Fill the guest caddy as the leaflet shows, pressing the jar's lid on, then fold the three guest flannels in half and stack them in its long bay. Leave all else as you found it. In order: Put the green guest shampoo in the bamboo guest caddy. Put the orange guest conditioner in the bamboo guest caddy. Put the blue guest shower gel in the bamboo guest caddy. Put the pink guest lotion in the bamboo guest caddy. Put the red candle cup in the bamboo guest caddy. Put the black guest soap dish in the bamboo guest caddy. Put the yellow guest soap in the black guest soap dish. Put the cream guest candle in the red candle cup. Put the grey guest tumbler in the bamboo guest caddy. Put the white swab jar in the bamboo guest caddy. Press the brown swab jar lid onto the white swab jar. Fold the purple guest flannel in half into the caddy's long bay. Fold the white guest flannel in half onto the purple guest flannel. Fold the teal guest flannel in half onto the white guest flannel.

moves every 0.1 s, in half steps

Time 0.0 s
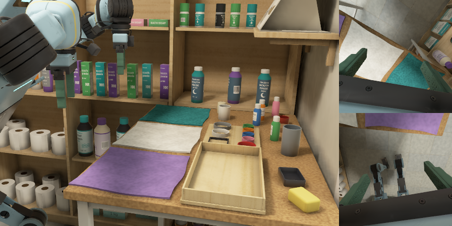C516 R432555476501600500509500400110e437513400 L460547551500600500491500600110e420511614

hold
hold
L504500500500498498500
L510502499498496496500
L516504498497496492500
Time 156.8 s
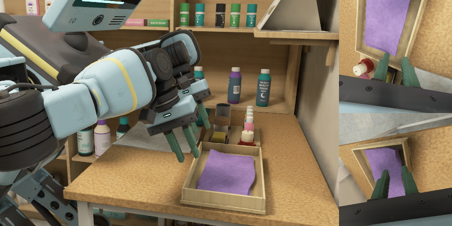C516 R514573429542591500411541520026e447538367 L526575478538591482411541520025e513523564

R491498513500500504503 L491498515502500504504
R480496529501500508509 L481496531503500507510
R467492550502500514500 L468490551504500514500
R457490565504500518507e540476530 L457488570504500518507e489490560
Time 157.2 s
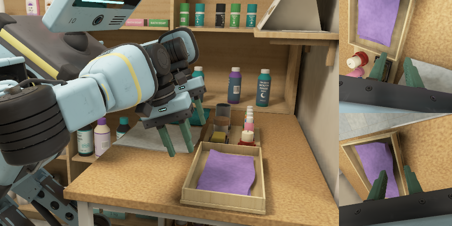C516 R509572437534594501408533521041e451536369 L521574486531594484408534521041e512523569

R451490577505502520500 L451490581505500520500
R448490585505502520504 L451490586505500522504
R456496588504500518500 L457494590505500520500
R466502590503500516503 L466502594506500517500
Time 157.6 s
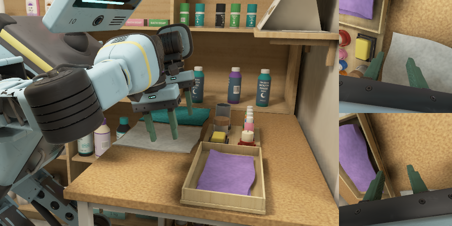C516 R499571455521598504405520522049e462532379 L511572504518598487404520522046e509523586

R474508593502500514500e559486568 L473508596505500515500
R480510597504500514500e558490575 L477512596504500514505
R482512596503500512500e554496577 L480512597503500512500
R482514596503500512505e549496579 L481512594503500512503
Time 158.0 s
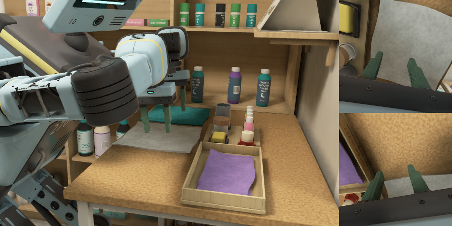C516 R494574476511599505403510522054e474530394 L506574525509599489403511522054e501527605

R483512595503500512500 L481512594504500514500
R483514595505500511500 L481516594504500514500e438520576
R484524592504500509500 L484524592503500512500
R485534584502500510500 L489532582504500509500
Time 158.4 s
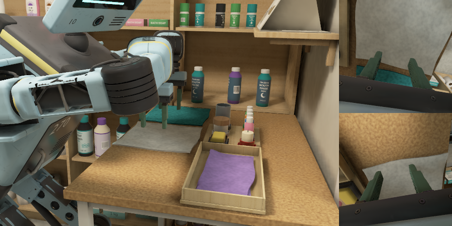C516 R490578496503600507403501523054e483530412 L502579545499600491402502522054e488533623

R490544566 L495544562502502505500
R496548541501502502503 L499548538501502502503
R501540522 L501540522
R499526512502502499500 L500526511502502499500
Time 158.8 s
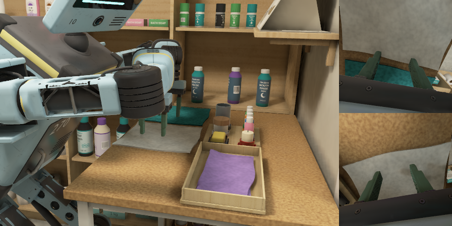C516 R489587504501600508403499524057e486535422 L502588553498600492403500523057e479539630

R500512504 L502512504
L501504502500500500500
R500500500
hold
hold
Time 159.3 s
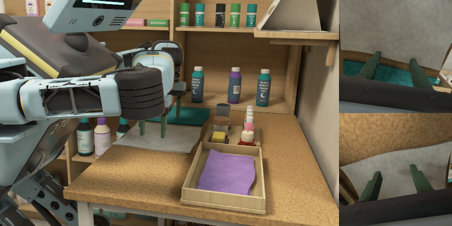C516 R489588504501600508403499524057e487536422 L502589553498600492403500524057e479540630

hold
R500506500 L499506498
R499512498 L499512498
R497522497 L497522499
R496526495501500497500 L495528498500502500500
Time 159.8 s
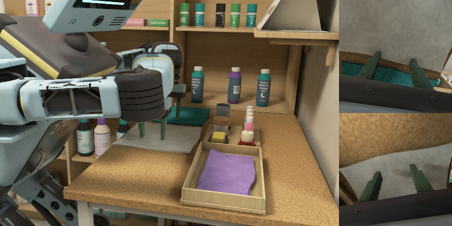C516 R489590504501600508403499524057e487538422 L502591553498600492403500524057e479541630

R497526497 L495528498
R499524498 L499524498
R500518500 L500518500
R500510500 L500512500
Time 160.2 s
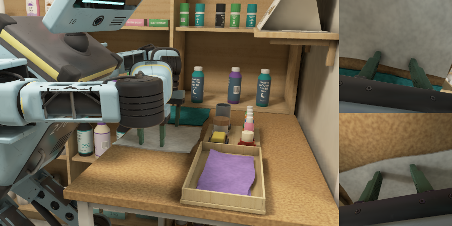C516 R489595504502600509403500524057e487541421 L501596553498600492403500525057e479542630

R500504500500500500497
R500502500500500500496 L500502500500500500497
R500502500500500500490
R500502500500500500503 L500502500500500500490
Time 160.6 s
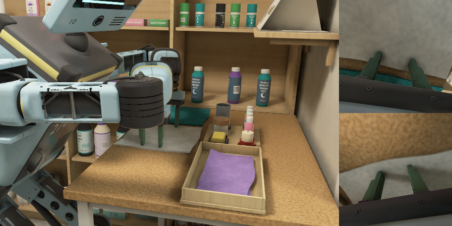C516 R488596504502600509403500524046e487541421 L501597553498600492403500525054e479543630

hold
L500500500500500500509
hold
hold
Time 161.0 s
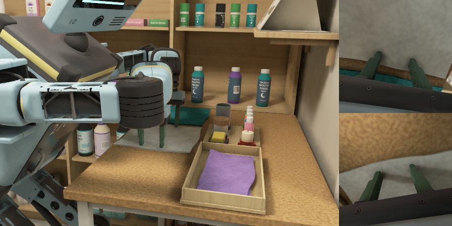C516 R489596504502600509403500524056e487541421 L501597552498600492403500525055e479543630

L500502500
R500504500
L500504500
R500504500
L500504500
R500506500 L500506500
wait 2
R500506500500500500495 L500504500498500501496
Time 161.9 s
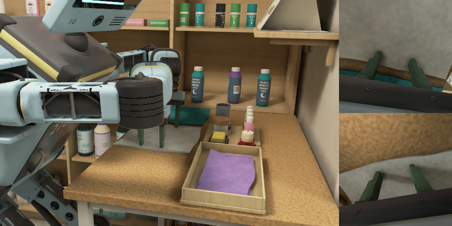C516 R489596504502600509403500524055e487541421 L501597552498600492403500525055e479543630

hold
R500504500 L500506500
L500506500500500500497
R500506500500500500495 L500506500500500500494
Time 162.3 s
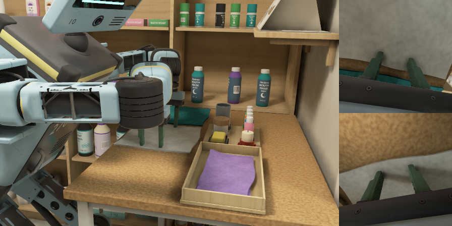C516 R488596504502600509403500524046e487541421 L501597553498600492403500525046e479543631

hold
R502506499500500500494 L502504499500500500494
hold
R502506499500500500494 L502506499500500500495
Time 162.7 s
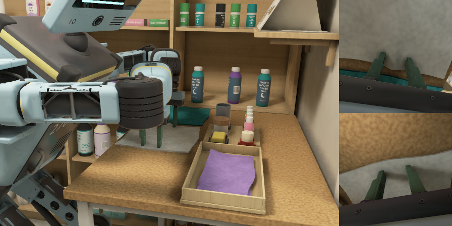C516 R488596504502600509403500524036e487541421 L501597552498600492403500525037e479543631

hold
R502504499500500500495 L502504499500500500494
hold
R502506499500500500494 L502506499500500500494
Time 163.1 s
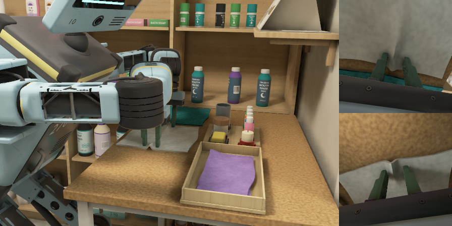C516 R488596504502600509403500524026e487541421 L501597552498600492403500525026e479543630

hold
R502506499498500501494 L500506500500500500494
hold
R502506499500500500494 L500504500500500500494
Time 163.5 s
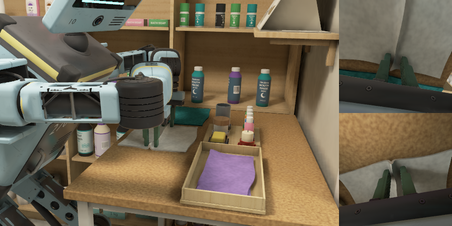C516 R488596504502600509403500524016e487541421 L501597552498600492403500525016e479543630

hold
R502506499500500500495 L500506500498500501495
hold
R502506499499500498496 L501506502500500500496
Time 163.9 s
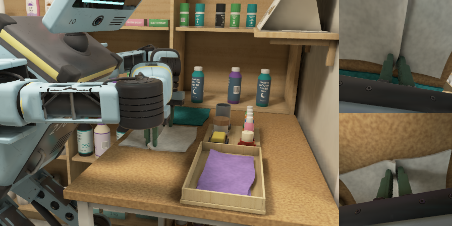C516 R489596504502600509403500524007e487541421 L501597552498600491403500524008e479543631

hold
hold
hold
L500504500
hold
L500506500
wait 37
R500508500
R500506500
hold
